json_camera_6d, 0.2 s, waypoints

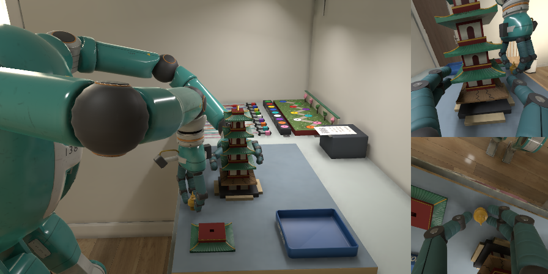R -27 148 795, 3 93 36, -42 -32 85, 26, tips 0 -22 145, 12 22 147, -12 20 146. L 80 63 890, 1 39 -92, -97 23 8, 100, tips 0 59 146, 12 -58 147, -12 -58 147. Base. Camera 464, -3 -93 -36
{"right": {"position": [-0.027, 0.148, 0.795], "rotation": [-0.908, 0.180, -0.377, -0.417, -0.317, 0.852], "gripper": 0.026, "thumb": [0.000, -0.022, 0.145], "index": [0.012, 0.022, 0.147], "middle": [-0.012, 0.020, 0.146]}, "left": {"position": [0.080, 0.063, 0.890], "rotation": [-0.239, -0.892, -0.384, -0.971, 0.226, 0.081], "gripper": 0.100, "thumb": [0.000, 0.059, 0.146], "index": [0.012, -0.058, 0.147], "middle": [-0.012, -0.058, 0.147]}, "base": [0.000, 0.000, 0.000]}

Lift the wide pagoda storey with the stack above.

{"right": {"position": [-0.027, 0.142, 0.793], "rotation": [-0.915, 0.186, -0.358, -0.401, -0.317, 0.860], "gripper": 0.066, "thumb": [0.000, -0.043, 0.146], "index": [0.012, 0.042, 0.147], "middle": [-0.012, 0.043, 0.147]}, "left": {"position": [0.080, 0.069, 0.874], "rotation": [-0.240, -0.891, -0.385, -0.971, 0.227, 0.080], "gripper": 0.101, "thumb": [0.000, 0.060, 0.145], "index": [0.012, -0.059, 0.147], "middle": [-0.012, -0.059, 0.147]}, "base": [0.000, 0.000, 0.000]}
